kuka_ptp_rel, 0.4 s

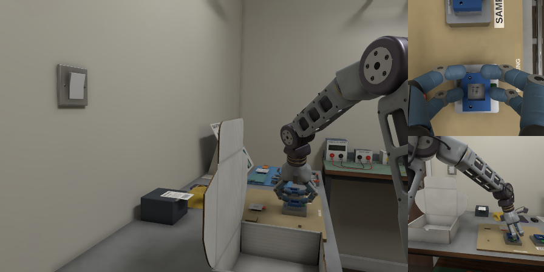R joints 58 14 106 -20 41 135, 575 -514 49, -1 -40 -92, -100 0 1, 17, tips 18 -19 129, 18 13 128, -18 26 130, -18 -26 130. Torso joints 156. Camera 556 549 360, 31 -95 -10, -95 -31 2

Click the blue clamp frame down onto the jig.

GRIP(41.6)
SET_thumb({thumb_x 0.0, thumb_y -10.8, thumb_z 2.1})
SET_index({index_x 0.0, index_y 16.6, index_z 3.1})
SET_middle({middle_x 0.0, middle_y 12.0, middle_z 3.3})
SET_ring({ring_x 0.0, ring_y -11.9, ring_z 3.4})
